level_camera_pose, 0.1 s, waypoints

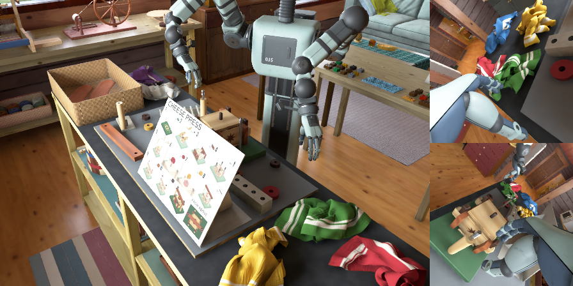R -89 578 1316, 4 100 1, 58 -1 -82, 46, tips 13 10 104, 20 68 105, 5 69 105, -8 34 55. L 300 661 963, -1 100 1, -22 -1 98, 77, tips 12 5 105, 20 -84 105, 5 -84 105, -8 -34 56. Base. Camera 1633, 0 55 84, 100 0 0
R478644579504600501558499418046t500500500i500500500m500500500r500500500 L575665491499600501478499598077t500500500i500500500m500500500r500500500 B500500500

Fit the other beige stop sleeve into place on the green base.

R459645578503600500540499408045 L575665491500600501478499598076r500501499 B500499500
